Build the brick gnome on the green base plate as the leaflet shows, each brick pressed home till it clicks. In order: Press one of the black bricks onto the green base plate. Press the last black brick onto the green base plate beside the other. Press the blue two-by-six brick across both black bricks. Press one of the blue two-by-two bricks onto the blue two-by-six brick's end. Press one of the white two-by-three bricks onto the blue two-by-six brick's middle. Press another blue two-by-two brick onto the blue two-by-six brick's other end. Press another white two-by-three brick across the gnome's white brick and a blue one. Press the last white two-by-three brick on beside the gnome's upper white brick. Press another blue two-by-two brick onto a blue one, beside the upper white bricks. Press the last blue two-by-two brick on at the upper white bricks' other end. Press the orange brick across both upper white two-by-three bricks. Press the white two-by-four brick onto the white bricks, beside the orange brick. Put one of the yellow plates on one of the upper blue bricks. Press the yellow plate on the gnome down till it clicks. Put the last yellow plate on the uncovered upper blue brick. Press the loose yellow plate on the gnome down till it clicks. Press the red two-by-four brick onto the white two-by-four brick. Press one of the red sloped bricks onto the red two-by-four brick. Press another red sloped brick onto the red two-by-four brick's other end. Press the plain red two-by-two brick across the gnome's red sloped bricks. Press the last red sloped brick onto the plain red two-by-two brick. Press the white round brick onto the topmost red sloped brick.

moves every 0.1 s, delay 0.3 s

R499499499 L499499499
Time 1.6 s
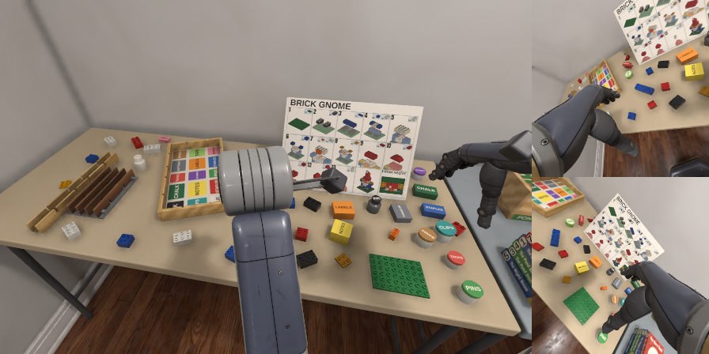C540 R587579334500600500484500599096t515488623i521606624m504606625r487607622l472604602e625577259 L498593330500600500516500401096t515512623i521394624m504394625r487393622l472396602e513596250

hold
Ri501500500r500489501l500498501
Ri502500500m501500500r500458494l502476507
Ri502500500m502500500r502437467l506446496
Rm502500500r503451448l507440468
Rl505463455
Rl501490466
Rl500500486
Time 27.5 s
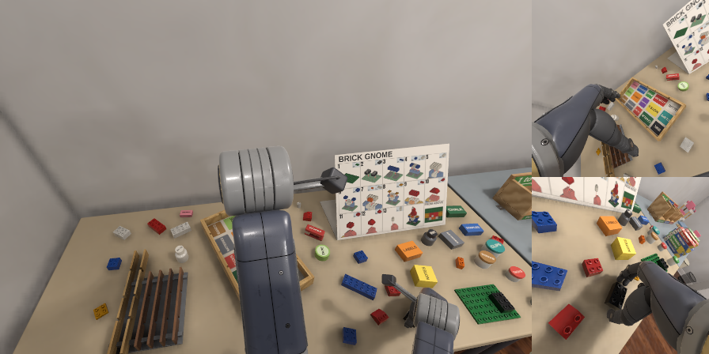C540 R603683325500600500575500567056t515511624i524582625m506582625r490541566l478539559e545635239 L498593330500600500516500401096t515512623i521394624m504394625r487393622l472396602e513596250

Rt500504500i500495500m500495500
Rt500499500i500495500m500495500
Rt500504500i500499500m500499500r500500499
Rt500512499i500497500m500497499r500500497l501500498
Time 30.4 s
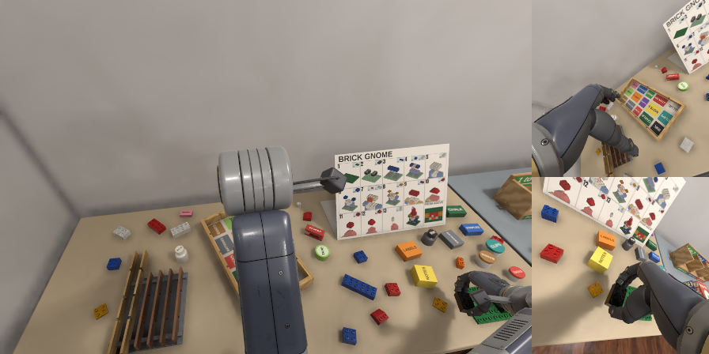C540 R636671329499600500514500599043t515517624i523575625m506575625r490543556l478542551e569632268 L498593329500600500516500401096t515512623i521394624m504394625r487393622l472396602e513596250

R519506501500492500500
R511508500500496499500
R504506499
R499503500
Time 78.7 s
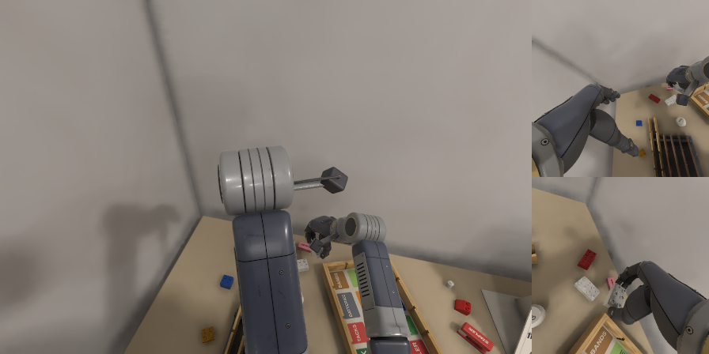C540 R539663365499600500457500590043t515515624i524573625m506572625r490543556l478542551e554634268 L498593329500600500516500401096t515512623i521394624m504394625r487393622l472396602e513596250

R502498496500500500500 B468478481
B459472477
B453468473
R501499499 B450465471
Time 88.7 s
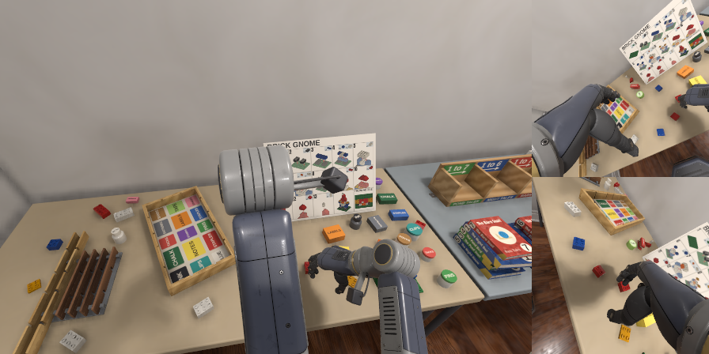C540 R540666338500600499422500563059t515510624i524583625m506583625r490540566l478539560e553636252 L498593329500600500516500401096t515512623i521394624m504394625r487393622l472396602e513596250

R448504490500483500500
R450505490500485501500
R455507490500488501500
R466510492501492500500
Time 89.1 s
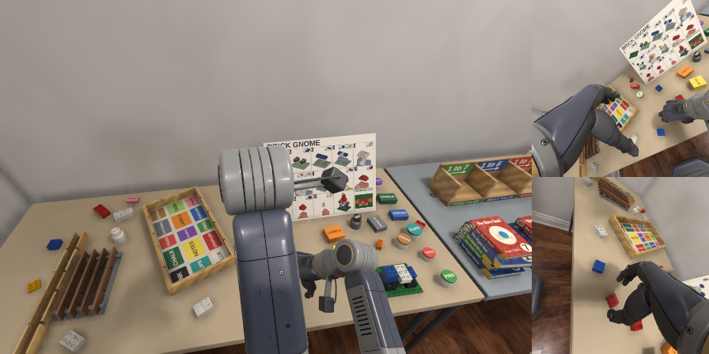C540 R518668334501600500408501539059t515510624i524583625m506583625r490540566l478539560e553636254 L498593329500600500516500401096t515512623i521394624m504394625r487393622l472396602e513596250

R478511495501495500500
R489510497
R496507499
R500504499
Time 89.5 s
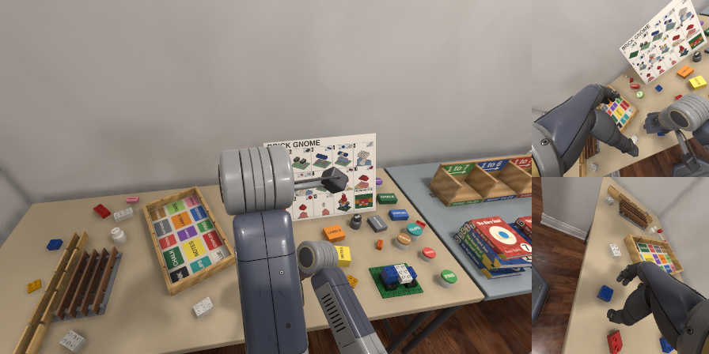C540 R499671330501600500402501521059t515510624i524583625m506583625r490540566l478539560e553636258 L498593329500600500516500401096t515512623i521394624m504394625r487393622l472396602e513596250

R500501499
hold
hold
hold
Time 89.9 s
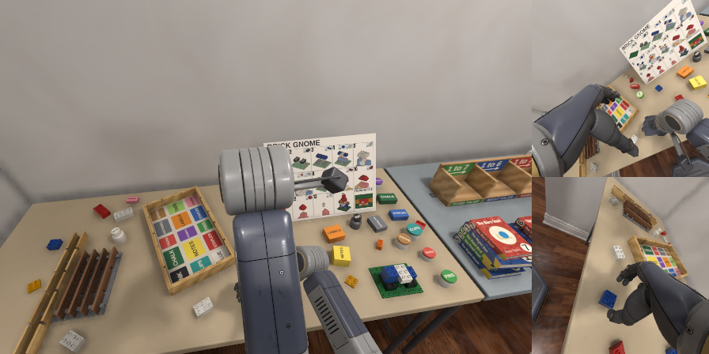C540 R496675329500600500402500519059t515510624i524583625m506583625r490540566l478539560e553636259 L498593329500600500516500401096t515512623i521394624m504394625r487393622l472396602e513596250

R501508499t500505500i500495500m500495500
R502517498499500500500
R501520498t500502500i500499500m500499500
R500517499t500509499i499496499m500496499r500500499l501501499
R500510499t500502500i500499500m500499500r500500501l501500500
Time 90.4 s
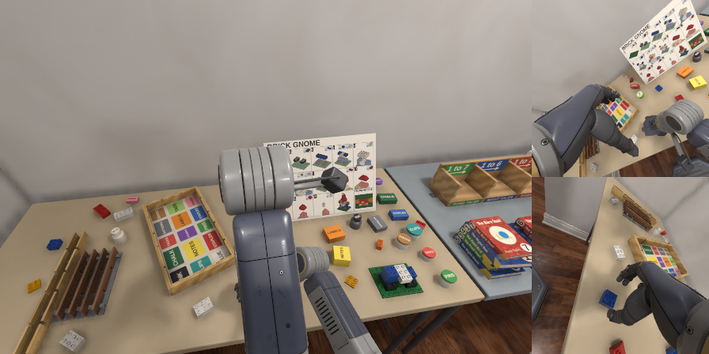C540 R496676329500600500402500520056t515511624i524582626m506582625r490540566l478539560e553636258 L498593329500600500516500401096t515512623i521394624m504394625r487393622l472396602e513596250

Rt500506500i500496500m500496500r500500499l500500499
Rt500497500i500501500m500500501r500500501l500500501
Rt500497500m500501500
Rt500503500i500496500m500496500
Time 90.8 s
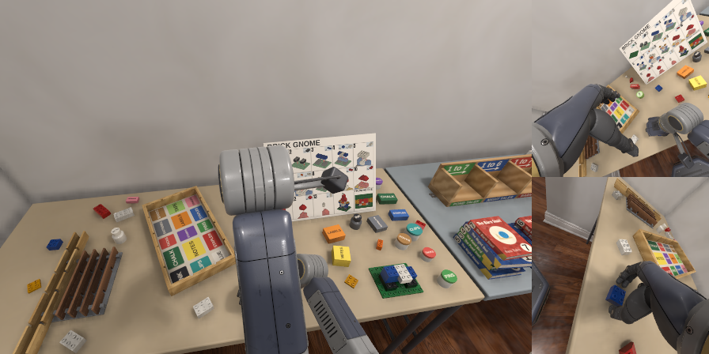C540 R497683329500600499402500520044t515518624i523577625m506578625r490540566l479539559e553636258 L498593329500600500516500401096t515512623i521394624m504394625r487393622l472396602e513596250

Rt500504500
Rt500504500m500495500
Rt500504500i500495500m500495500
Rm500495500
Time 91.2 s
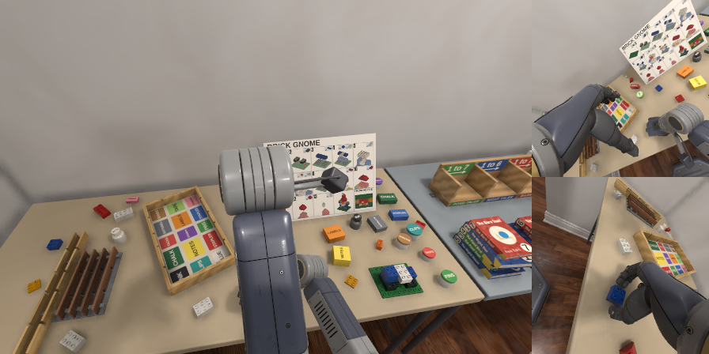C540 R497683329500600499402500520045t515517624i523577625m506577625r490540567l479539560e553636258 L498593329500600500516500401096t515512623i521394624m504394625r487393622l472396602e513596250

Rt500503500i500495500m500495500
Rt500503500i500496500m500495500
Rt500501500i500496500m500495500
Ri500499500m500499500
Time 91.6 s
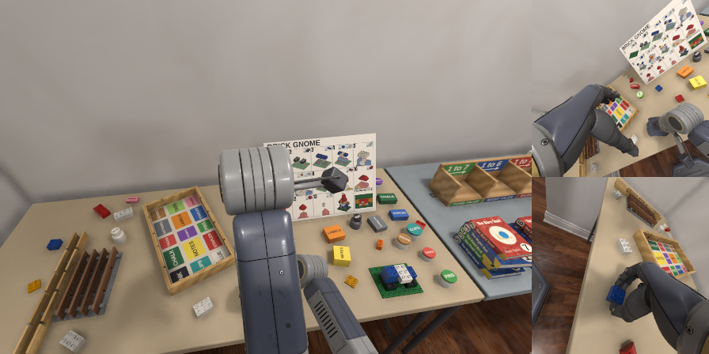C540 R497683329500600499402500520032t515523624i524570625m506570625r490540567l479539560e553636257 L498593329500600500516500401096t515512623i521394624m504394625r487393622l472396602e513596250

Rt500507498i500498499m500497498r500500498l500500499
Rt501515497i499495499m500495498r500500497l500500497
Rt501518496i499493498m500492497r500500497l501500497
Rt501516496i499492498r500500497l501501497
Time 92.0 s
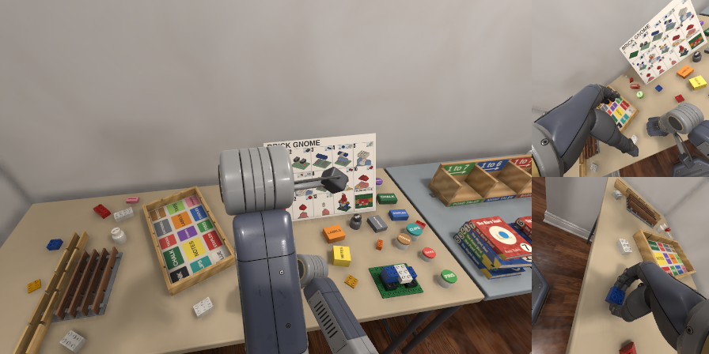C540 R497683329500600499402500520030t515522624i524567625m506566626r490540567l479539560e553636258 L498593329500600500516500401096t515512623i521394624m504394625r487393622l472396602e513596250

Rt501516496i499491498m499490497r500500497l501501497
Rr500500497
Rr500500497l500500498
hold
Rt501517496r500501497l500500498
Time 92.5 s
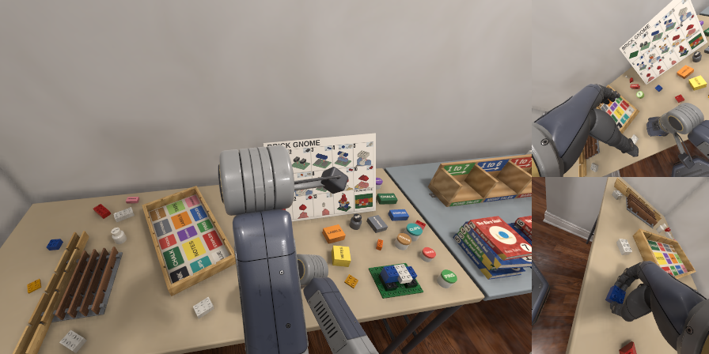C540 R497683329500600499402500520027t515525624i524567625m506566625r490540562l479540556e553636257 L498593329500600500516500401096t515512623i521394624m504394625r487393622l472396602e513596250

R500498499
R501490500
R505482500500501500500r499501498l500501499
R518479503500504500500
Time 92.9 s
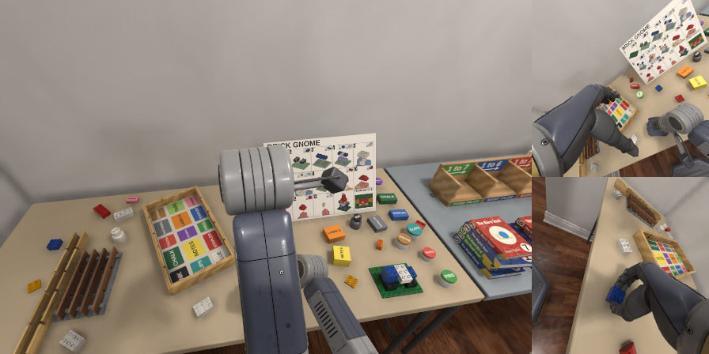C540 R497683329500600499402500520027t515525624i524566625m506566626r490541558l479540553e553636258 L498593329500600500516500401096t515512623i521394624m504394625r487393622l472396602e513596250

R531480505500507500500
R542482507500511500500r500502499l500501499
R549484509500513500500
R552485510500515500500
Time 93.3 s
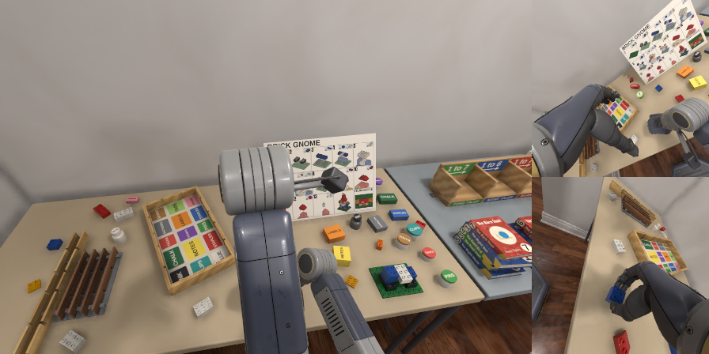C540 R503676330500600499403500524027t515525624i523566625m506566626r490542556l478541552e553636257 L498593329500600500516500401096t515512623i521394624m504394625r487393622l472396602e513596250

R552486510500517500500
R552487510500518499500
R553488510500518499500
R553488510500518499500
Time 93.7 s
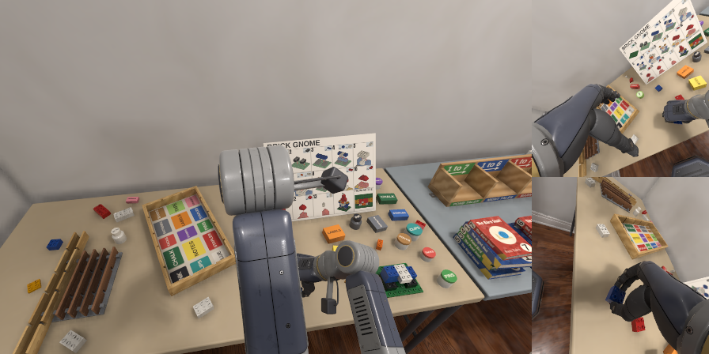C540 R524669335499600500410499543027t515525624i523566625m506566626r490543556l478542551e553636253 L498593329500600500516500401096t515512623i521394624m504394625r487393622l472396602e513596250

R552488510500519500500
R551487510500519500500
R551487509500519499500
R552488509500519499500
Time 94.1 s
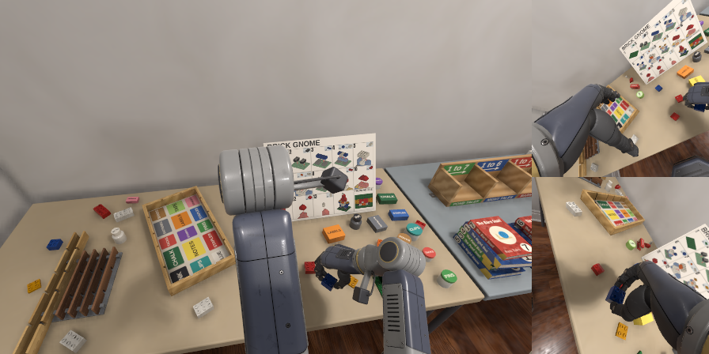C540 R547664340499600500425500567027t515525624i523566625m506566626r490543556l478542551e553636254 L498593329500600500516500401096t515512623i521394624m504394625r487393622l472396602e513596250

R553488510500519499500
R553488510500518500500
R552489510500517500500
R552491510500516499500e518494520
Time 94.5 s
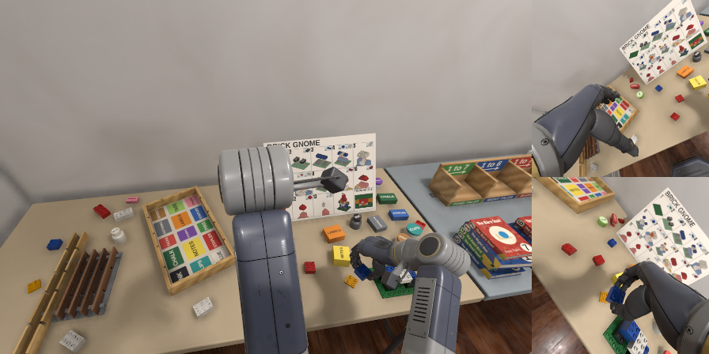C540 R570659345499600500448500585027t515525624i523566625m506566626r490543556l478542551e555635260 L498593329500600500516500401096t515512623i521394624m504394625r487393622l472396602e513596250

R551495509500515499500
R544502507500512499500
R534509506500509500500
R523516504500507499500
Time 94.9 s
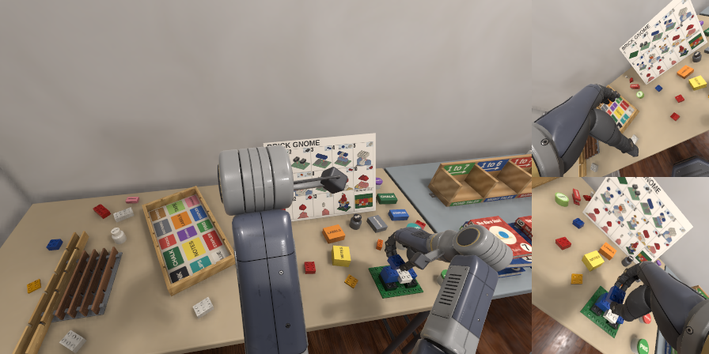C540 R594655350499600500471500596027t515525624i523566625m506566626r490543556l478542551e561633269 L498593329500600500516500401096t515512623i521394624m504394625r487393622l472396602e513596250

R513520502501505499500
R505516500
R501510499
R499504499
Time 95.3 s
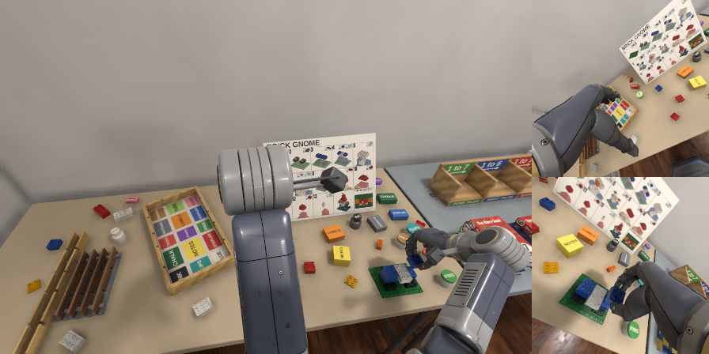C540 R607660352499600499484500599027t515525624i523566625m506566626r490543556l478542551e566631274 L498593329500600500516500401096t515512623i521394624m504394625r487393622l472396602e513596250

hold
hold
hold
R499499499
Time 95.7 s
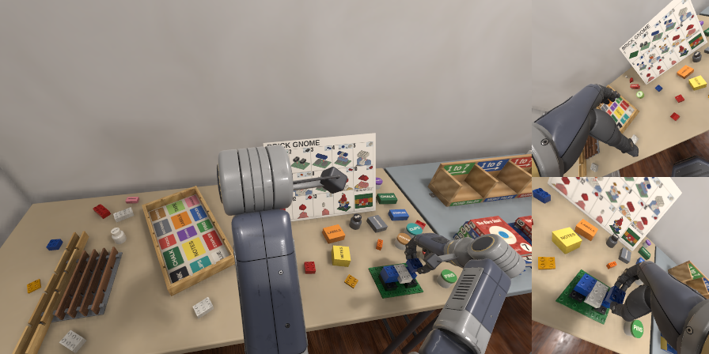C540 R608665353499600500485500599027t515525624i523566625m506566626r490543556l478542551e565631273 L498593329500600500516500401096t515512623i521394624m504394625r487393622l472396602e513596250

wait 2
R500504501500499500500
R501510502499498501500
R500512501
R498511499
R498508498
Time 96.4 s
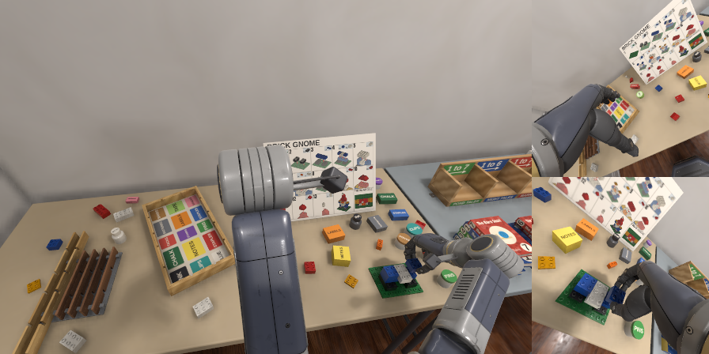C540 R608666353499600500484500599027t515525624i523566625m506566626r490543556l478542551e565631273 L498593329500600500516500401096t515512623i521394624m504394625r487393622l472396602e513596250

R499504499
R499502499
R499502499
hold
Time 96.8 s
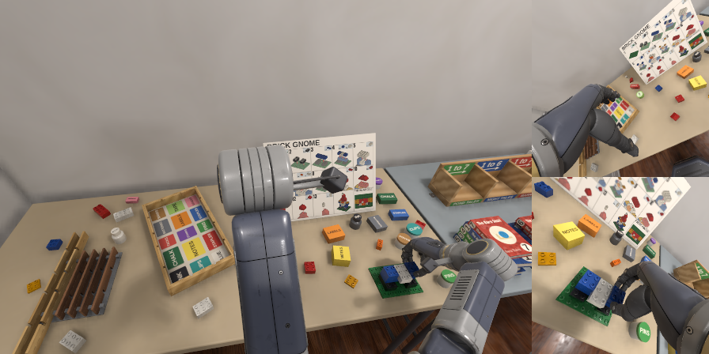C540 R608671353499600499483501599027t515525624i523566625m506566626r490543556l478542551e565631273 L498593329500600500516500401096t515512623i521394624m504394625r487393622l472396602e513596250

R499501498
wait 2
R499504498t502527491i498487496m500487494r500499501
R499506498t503538484i498481493m500481491
R498508497t504539484i498481493
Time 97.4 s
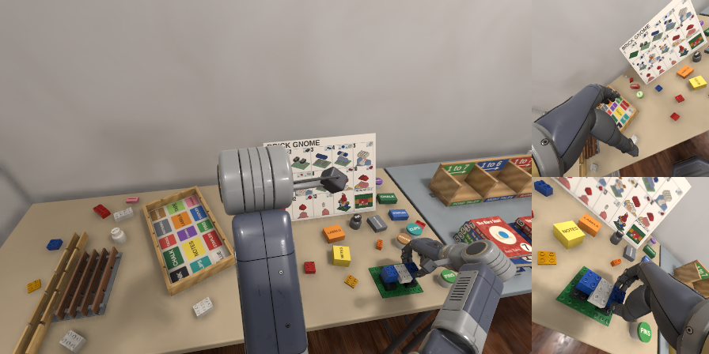C540 R608671353499600499483500599027t515524624i523566625m506566626r490543556l478542551e565631273 L498593329500600500516500401096t515512623i521394624m504394625r487393622l472396602e513596250

R498510497t504539483i498480493m499481491r500501500
R497514496498499501500r500501499
R496517495497499501500t504539483
R496517494
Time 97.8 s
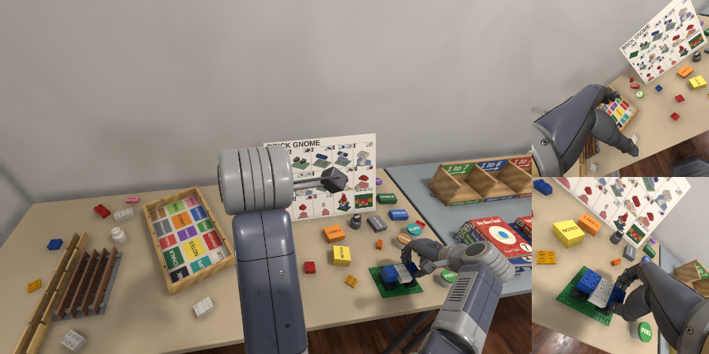C540 R609672354499600500483500599025t515525624i524565625m507565625r490542557l478542551e565632273 L498593330500600500516500401096t515512623i521394624m504394625r487393622l472396602e513596251

R496516494497499501500
hold
hold
hold
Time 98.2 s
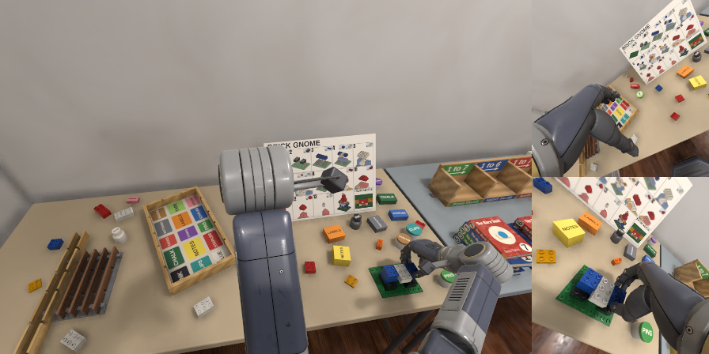C540 R609673354499600500483500599025t515525624i525565625m507565624r490543556l478542551e566631274 L498593330500600500516500401096t515512623i521394624m504394625r487393622l472396602e513596251

R498508497499499501500t502521494i498490497m499490497
R499501499500500500500t500499500i500499500m500499500
R499500499500500500500t500499500i500501500m500501500
Rt500498500i500503500m500503500
Rt500498500i500504500m500504500
R499497498t500494499i500508500m500508500r500499502l500499501 L498499497501500500500
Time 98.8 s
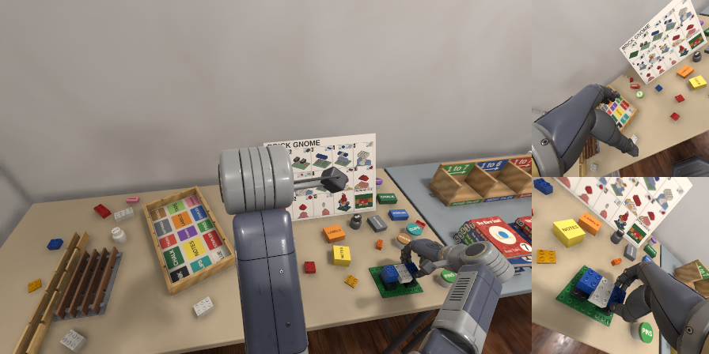C540 R609672354499600500483500599027t515524624i524565625m507565624r490543556l478542551e566631273 L498593330500600500516500401096t515512623i521394624m504394625r487393622l472396602e513596251

R499487499t500487500i500515500m500516501r500496504l501497503 L497499498503500500500
R498479499t500487500i499516500m500516501r500499505l500499504 L495498499507500501500
R492478498500498500500r500499503l500499503 L493497499511500502500
R483483497500496500500m499504500r500500502l500501504 L492497499514500502500
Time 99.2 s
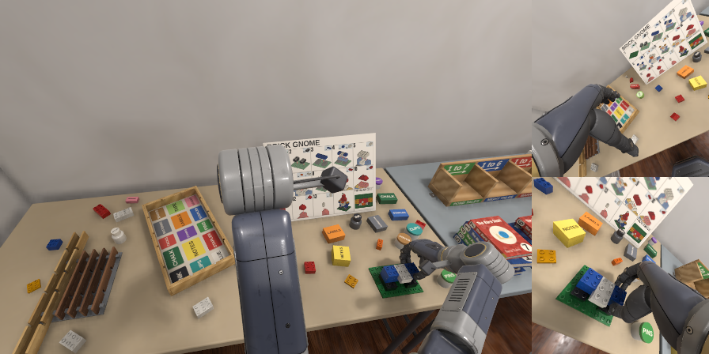C540 R608673353499600500483500599036t515520624i525571625m507570624r490543556l478542551e565632272 L498593329500600500516500401096t515512623i521394624m504394625r487393622l472396602e513596250

R468488495500492500500r500500502l501499504 L491497499516500502500
R455493492500487500500r500500502l501499504 L492498498517500502500
R448496491500484500500r500500502 L492498498515500502500
R446499491500482500500r500500502 L493497499513500502500
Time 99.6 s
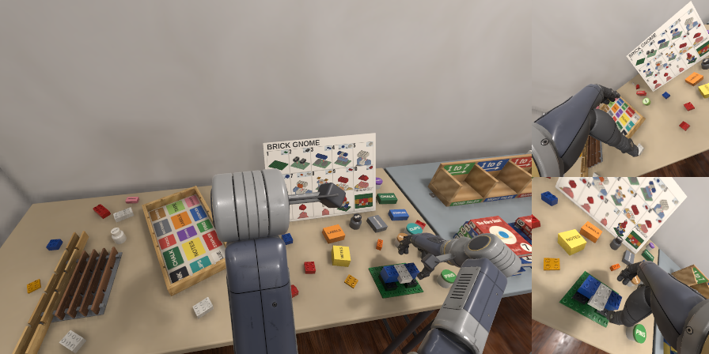C540 R605665353499600500480500598064t515507624i524586625m507586625r490541561l478540556e564632272 L495592330497599515516515403096t515512623i521394624m504394625r487393622l472396602e509603246

R447501492500481500500r500500502 L494498500510500502500
R449502492500481500500r500500502 L496499499507500501500
R452502492500481500500 L497499499
R453502492500481501500
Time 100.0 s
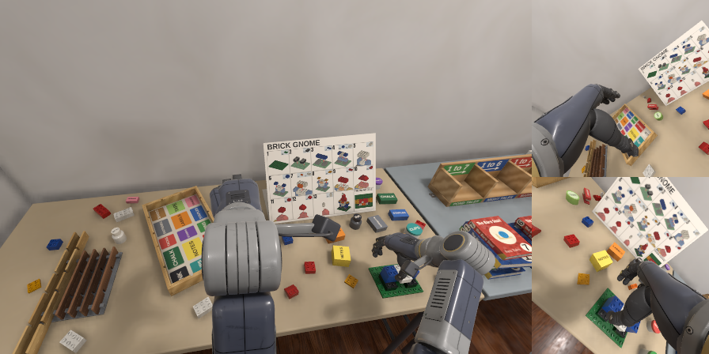C540 R584663350500600499459500591065t515507624i524586625m506586625r490541564l479539559e559634266 L492591331494593537515538409096t515512623i521394624m504394625r487393622l472396602e501614241

R455501492500481501500
R456501493500481500500
R457501493500481500500
R457502493500482500500
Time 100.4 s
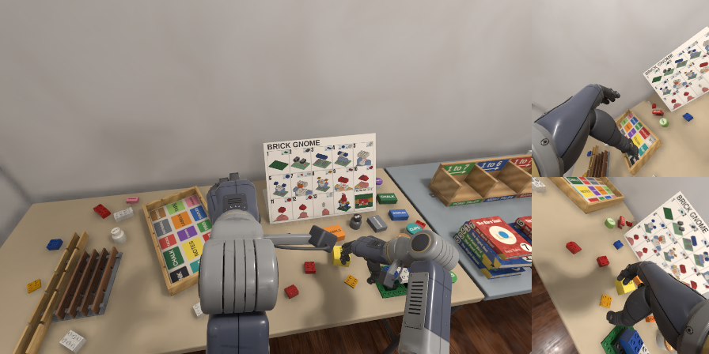C540 R563664346500600499434500575065t515507624i524586625m506586625r490541566l479539560e556635261 L491590331493590543515543411096t515512623i521394624m504394625r487393622l472396602e498617239

R457502493500482500500
R458501492500481501500
R459501493500481501500
R458501493500481500500
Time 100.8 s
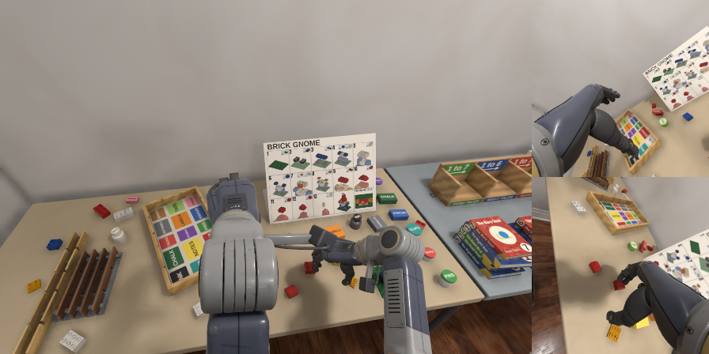C540 R544665343500600499416501554065t515507624i524586625m506586625r490541566l479539560e555635261 L491590331493590543515543411096t515512623i521394624m504394625r487393622l472396602e498617239

R458501493501481500500
R458501493501481500500
R457501493500481500500
R456501492500481501500
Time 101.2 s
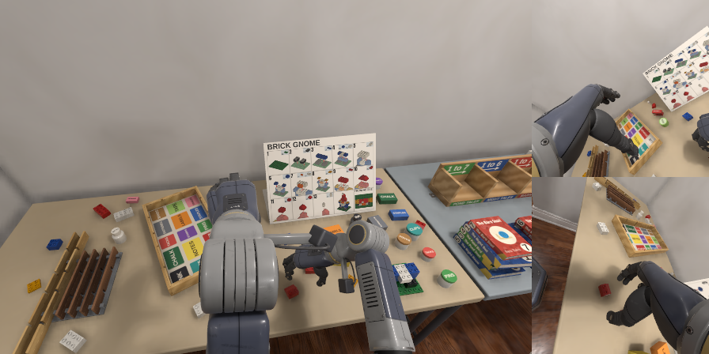C540 R526666340500600499404501527065t515507624i524586625m506586625r490541566l479539560e555635264 L492590331493590543515543411096t515512623i521394624m504394625r487393622l472396602e498617239

R455502492500482501500
R455502492500482500500
R453501492500481500500
R451501492501481501500
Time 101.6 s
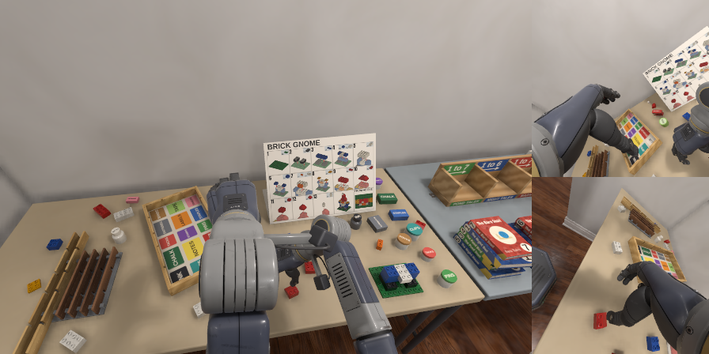C540 R507666337500600500400500498065t515507624i524586625m506586625r490541566l479539560e554633271 L492590331493590543515543411096t515512623i521394624m504394625r487393622l472396602e498617239

R449502492501482501500
R447503491500482500500
R448504491500483500500
R452506492500486501500
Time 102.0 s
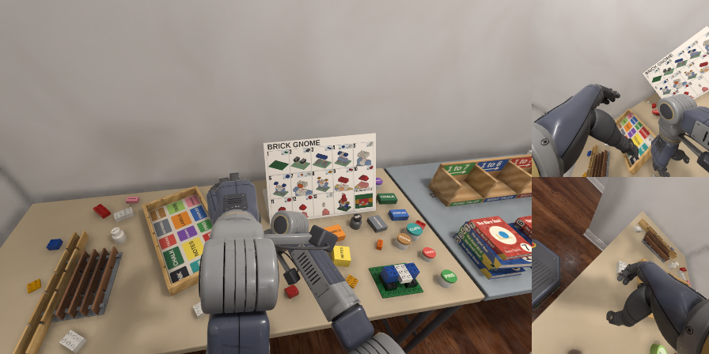C540 R487667334501600500405501470065t515507624i524586625m506586625r490541566l479539560e548629281 L492590331493590543515543411096t515512623i521394624m504394625r487393622l472396602e498617239

R463508494501490501500
R474509495501493501500
R487510497
R496509498
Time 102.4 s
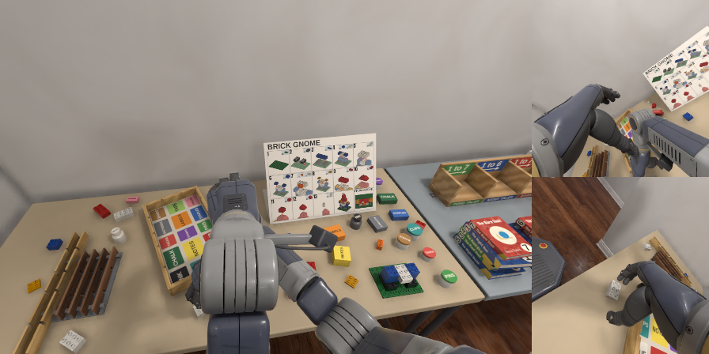C540 R465670330501600500415501447065t515507624i524586625m506586625r490541566l479539560e537621292 L492590331493590543515543411096t515512623i521394624m504394625r487393622l472396602e498617239

R500505499
hold
R500500500
hold
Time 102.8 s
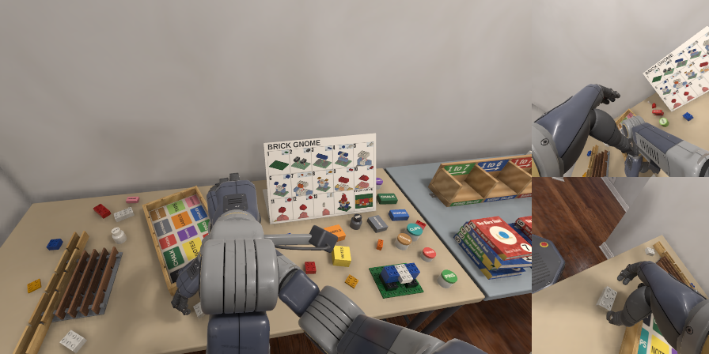C540 R457674329501600500419501442065t515507624i524586625m506586625r490541566l479539560e531618295 L492590331493590543515543411096t515512623i521394624m504394625r487393622l472396602e499617239

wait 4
R501500499 L500500498
hold
hold
hold
R502508498
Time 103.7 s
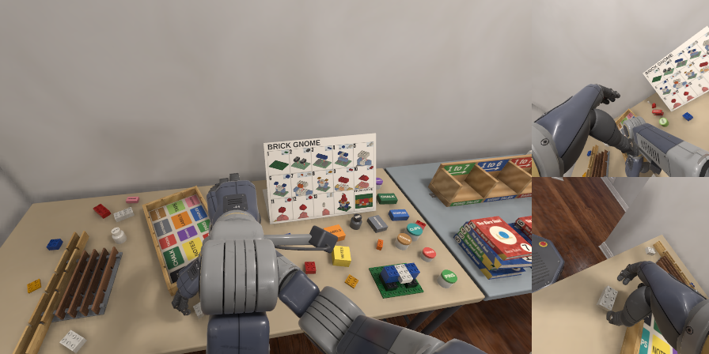C540 R457675329500600500418500442065t515507624i524586625m506586625r490541566l479539560e531618294 L492590331493590543515543411096t515512623i521394624m504394625r487393622l472396602e498617239

R503517497499499500500
R502519497
R500516499
R500509499
hold
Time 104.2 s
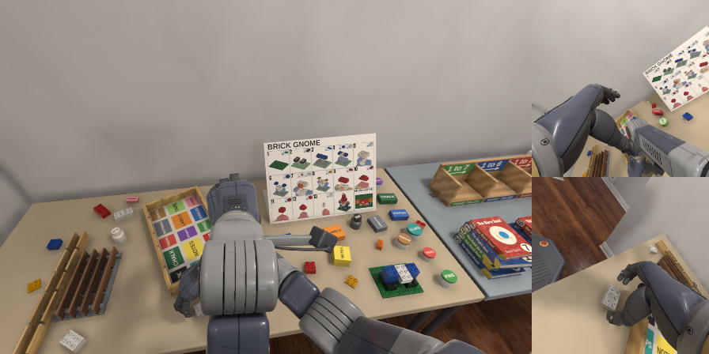C540 R458679329500600500419500442065t515507624i524586625m506586625r490541566l479539560e531618294 L492590331493590543515543411096t515512623i521394624m504394625r487393622l472396602e498617239

hold
Rt500506500i500495500m500496500
Rt500507500m500495500
R500500499i500495500m500495500
